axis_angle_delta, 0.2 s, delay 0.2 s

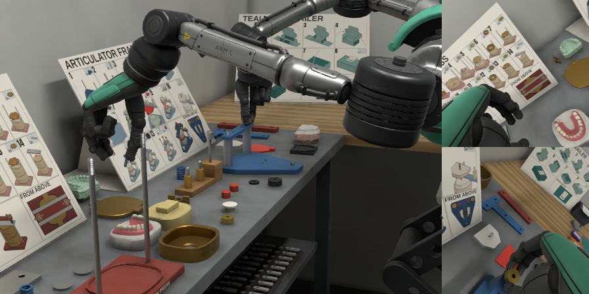R 526 -141 98, 1 0 -100, 21 -98 0, 14, tips 14 32 124, 23 61 124, 5 61 124, -10 43 56, -22 42 51. L 526 440 175, 1 0 -100, -100 1 -1, 28, tips 15 -26 124, 23 -69 125, 6 -68 125, -10 -40 66, -21 -39 59. Base. Camera -33 1378 479, 37 -89 -27, -93 -38 -1

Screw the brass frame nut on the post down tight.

right position: 0.0 -0.1 0.1; rotation: 0.00 0.02 -1.00 26.7; gripper: 0.0; thumb: 0.4 1.6 -0.5; index: -0.1 -0.7 -0.2; middle: 0.0 -0.6 -0.2; ring: 0.0 0.0 0.0; little: 0.0 0.0 0.0
left position: 0.0 0.0 -0.1; rotation: -0.39 0.91 -0.12 0.1; gripper: 2.8; thumb: -0.1 0.0 0.0; index: 0.0 0.0 0.0; middle: 0.0 0.0 0.0; ring: 0.0 0.0 -0.1; little: 0.0 0.0 -0.1
base: 0.0 0.0 0.0
